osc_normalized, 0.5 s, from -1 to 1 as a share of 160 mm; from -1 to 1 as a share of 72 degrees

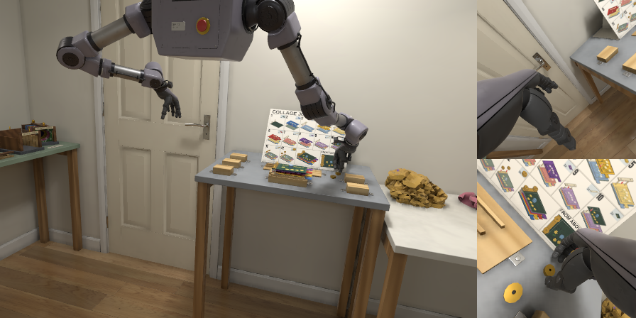R 570 -419 34, 0 0 -100, 90 43 0, 38, tips 15 20 124, 23 74 125, 5 73 125, -11 40 66, -27 37 60. L 291 343 216, 0 0 -100, -100 0 0, 96, tips 15 12 123, 26 -105 124, 5 -106 125, -16 -106 122, -40 -102 103. Base. Camera -931 -573 400, 89 40 -24, 42 -90 7

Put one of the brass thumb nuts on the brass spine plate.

[-0.014, 0.001, -0.093, 0.000, 0.000, -0.007, 0.19, 0.000, 0.000, 0.000, 0.000, 0.000, 0.000, 0.000, 0.000, 0.000, 0.000, 0.000, 0.000, 0.000, 0.000, 0.000, 0.000, 0.000, 0.000, 0.000, 0.000, 0.000, -1.00, 0.000, 0.000, 0.000, 0.000, 0.000, 0.000, 0.000, 0.000, 0.000, 0.000, 0.000, 0.000, 0.000, 0.000, 0.000, 0.000, 0.000, 0.000]
